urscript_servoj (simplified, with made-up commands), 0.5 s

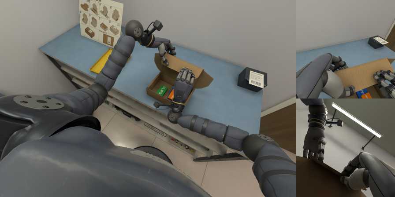R joints 49 13 -102 87 -85 -91 107, 533 49 997, 99 11 7, -9 10 99, 0, tips 14 40 124, 18 52 125, 4 53 125, -12 52 121, -27 51 108. L joints 34 24 -12 101 57 -83 30, 574 133 1006, -13 -61 -78, -98 17 3, 46, tips 17 -16 124, 21 -77 125, 4 -77 125, -13 -78 122, -28 -79 109. Torso joints 716. Base. Head 26 60. Camera 109 30 1411, 45 22 -87, 44 -90 0
right: servoj([0.8534, 0.2343, -1.7780, 1.5119, -1.4794, -1.5952, 1.8688])
right: rq_move(255)
right: set_thumb([0.014, 0.040, 0.124])
right: set_index([0.018, 0.052, 0.125])
right: set_middle([0.004, 0.053, 0.125])
right: set_ring([-0.012, 0.052, 0.121])
right: set_little([-0.027, 0.051, 0.108])
left: servoj([0.5887, 0.4186, -0.2097, 1.7684, 1.0017, -1.4426, 0.5253])
left: rq_move(133)
left: set_thumb([0.017, -0.016, 0.124])
left: set_index([0.021, -0.077, 0.125])
left: set_middle([0.004, -0.077, 0.125])
left: set_ring([-0.013, -0.078, 0.122])
left: set_little([-0.028, -0.079, 0.109])
set_torso([0.716])
set_base([0.000, 0.000, 0.0000])
set_head([0.4549, 1.0472])

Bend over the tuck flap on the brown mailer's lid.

right: servoj([0.8165, 0.2852, -1.7887, 1.6407, -1.4973, -1.6210, 1.7989])
right: rq_move(239)
right: set_thumb([0.015, 0.035, 0.124])
right: set_index([0.017, 0.057, 0.125])
right: set_middle([0.004, 0.058, 0.125])
right: set_ring([-0.012, 0.057, 0.121])
right: set_little([-0.027, 0.056, 0.108])
left: servoj([0.5660, 0.4123, -0.2156, 1.7414, 0.9930, -1.4058, 0.4924])
left: rq_move(180)
left: set_thumb([0.015, -0.018, 0.124])
left: set_index([0.021, -0.068, 0.125])
left: set_middle([0.004, -0.069, 0.125])
left: set_ring([-0.013, -0.070, 0.121])
left: set_little([-0.028, -0.068, 0.109])
set_base([0.000, 0.000, 0.0001])
